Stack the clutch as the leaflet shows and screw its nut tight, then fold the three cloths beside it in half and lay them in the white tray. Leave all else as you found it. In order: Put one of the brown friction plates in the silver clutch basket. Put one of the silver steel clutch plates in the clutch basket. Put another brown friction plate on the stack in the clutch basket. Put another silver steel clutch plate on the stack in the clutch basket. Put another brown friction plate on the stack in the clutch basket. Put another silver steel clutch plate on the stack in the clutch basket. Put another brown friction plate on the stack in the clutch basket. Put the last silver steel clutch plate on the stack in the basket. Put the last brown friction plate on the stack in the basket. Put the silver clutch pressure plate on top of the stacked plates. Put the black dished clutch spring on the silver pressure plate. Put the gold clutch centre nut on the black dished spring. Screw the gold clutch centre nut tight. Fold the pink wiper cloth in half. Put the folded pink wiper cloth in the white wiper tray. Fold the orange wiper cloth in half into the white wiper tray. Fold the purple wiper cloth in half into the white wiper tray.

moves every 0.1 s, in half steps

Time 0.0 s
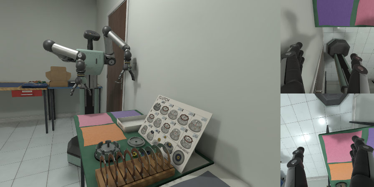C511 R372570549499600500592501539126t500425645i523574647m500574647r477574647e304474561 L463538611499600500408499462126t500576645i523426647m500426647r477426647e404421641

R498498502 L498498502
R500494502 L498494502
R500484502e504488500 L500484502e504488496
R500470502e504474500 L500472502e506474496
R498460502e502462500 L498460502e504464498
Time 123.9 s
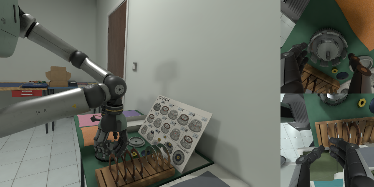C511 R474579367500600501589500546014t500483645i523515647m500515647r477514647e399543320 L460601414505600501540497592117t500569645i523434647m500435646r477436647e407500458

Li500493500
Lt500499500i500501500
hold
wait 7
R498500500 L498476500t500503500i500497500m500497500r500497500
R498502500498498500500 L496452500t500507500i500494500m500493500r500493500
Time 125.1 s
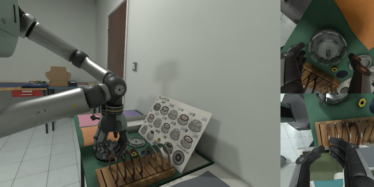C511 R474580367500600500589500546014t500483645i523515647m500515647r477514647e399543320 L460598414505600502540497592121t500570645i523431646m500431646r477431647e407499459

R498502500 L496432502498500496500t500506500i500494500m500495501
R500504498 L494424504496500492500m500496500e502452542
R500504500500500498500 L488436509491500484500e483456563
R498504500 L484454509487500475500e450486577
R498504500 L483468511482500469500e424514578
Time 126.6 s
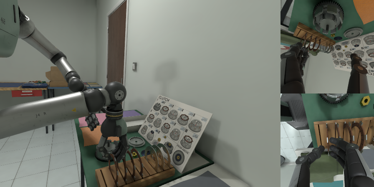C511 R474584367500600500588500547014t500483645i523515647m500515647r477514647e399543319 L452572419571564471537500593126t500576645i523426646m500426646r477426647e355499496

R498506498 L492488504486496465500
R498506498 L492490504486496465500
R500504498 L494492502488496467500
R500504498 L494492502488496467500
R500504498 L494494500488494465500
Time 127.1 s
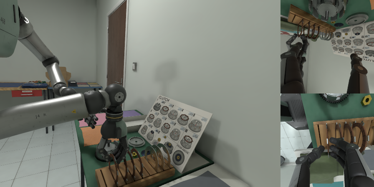C511 R474586367500600500588500547014t500483645i523515647m500515647r477514647e399543319 L451569421588535469534500594126t500576645i523426646m500426646r477426647e344506493

R498506498 L494496500488494465500
R498504498 L494498498488494469500e497536472
R500502498 L494500498491496474500
R500502498 L496500498495498484500
L500498500498498492500
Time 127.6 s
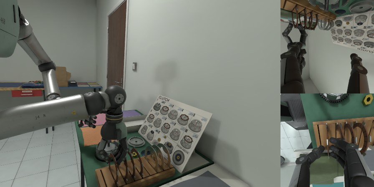C511 R474587367500600500588500547014t500483645i523515647m500515647r477514647e399544318 L450569421595511470530500595126t500576645i523426646m500426646r477426647e342514486

L500498498
hold
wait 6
Rt500504500i500496500m500497500r500495500
Rt500506500i500494500m500495500r500494500
Rm500495500r500494500
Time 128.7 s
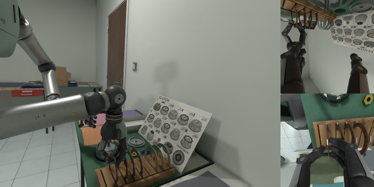C511 R474587367500600500588500547009t500486645i523512647m500513647r477511647e399544318 L450569421595511470530500595126t500576645i523426646m500426646r477426647e342515486

Rt500506500i500494500m500495500r500493500
Rt500506500i500494500m500495500
Rt500506500m500495500r500496499
Rt500503499i500498499m500499500
R500500496t500507496i500496497m500498498r500495497
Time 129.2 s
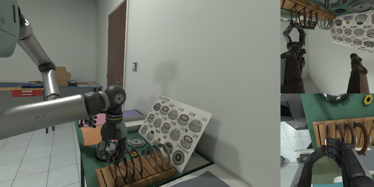C511 R474587367500600500588500547000t500490646i523508648m500508647r477507648e399544318 L450569421595511470530500595126t500576645i523426646m500426646r477426647e342515486

Rt500511494i500494497m500497498r500493497
Rt500512494i500494497m500496498r500492497
hold
Rt500510495
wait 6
R498496500
R498492500
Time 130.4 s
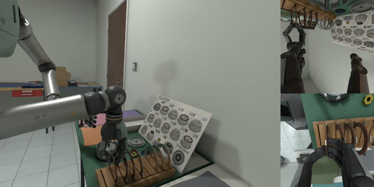C511 R474587367500600500588500547000t500491645i523507647m500507646r477507647e399544318 L450569421595511470530500595126t500576645i523426646m500426646r477426647e342515486

R500486498
R500482498
R498476498
R498472498
R498468498
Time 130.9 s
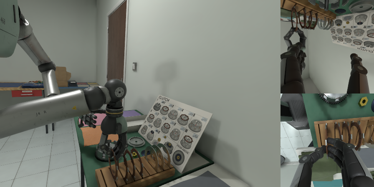C511 R474581367501600500588500547000t500491645i523507647m500507646r477506647e400543319 L450569421595511470530500595126t500576645i523426646m500426646r477426647e342515486

R496462502
R487462519
R478466537502500498500
R472472547
R468478552502500496500
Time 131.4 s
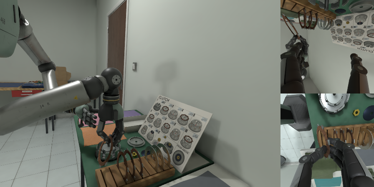C511 R469572375502600500588498547000t500492644i523507647m500507646r477506647e402543321 L450569421595511470530500595126t500576645i523426646m500426646r477426647e342515486

R469484554504500496500
R470484552504502498500
R478480547504508500500
R490478541506512502500
R504480532508518506500
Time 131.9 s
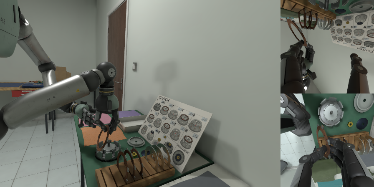C511 R464567389503600504591496540000t500492644i523507647m500507646r477506647e404543324 L450569421595511470530500595126t500576645i523426646m500426646r477426647e342515486

R513484523508522506500
R517488517508524506500
R517490517508524506500
R519490515506524504500
R519490515506526504500
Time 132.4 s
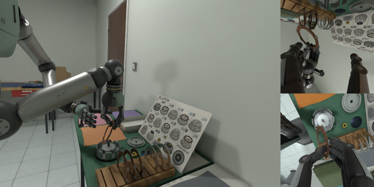C511 R469565394500599511598499518000t500492644i523507647m500507646r477506647e407541332 L450569421595511470530500595126t500576645i523426646m500426646r477426647e342515486

R521488519506526504500
R523488521506524504500
R525488521504524502500
R525488521504526502500
R527486521504526500500
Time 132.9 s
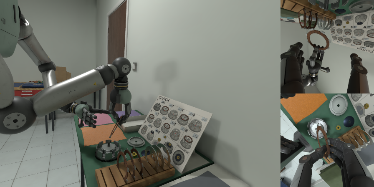C511 R476562401500599515600501493000t500492644i523507647m500507646r477506647e412539337 L450569421595511470530500595126t500576645i523426646m500426646r477426647e342515486

R529488523502526500500
R531488523502526498500
R531488523504524498500
R525490517502520498500
R516492509502512498500
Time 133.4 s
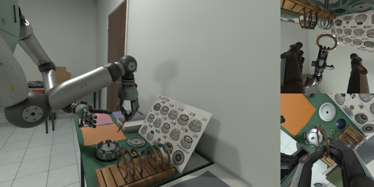C511 R484559407505599516596500472000t500492644i523507647m500507646r477506647e420536341 L450569421595511470530500595126t500576645i523426646m500426646r477426647e342515486

R506494502502506498500
R500498498500502500500
hold
hold
hold
Rt500509496i500494497m500496498r500492496 L506492494506500506500
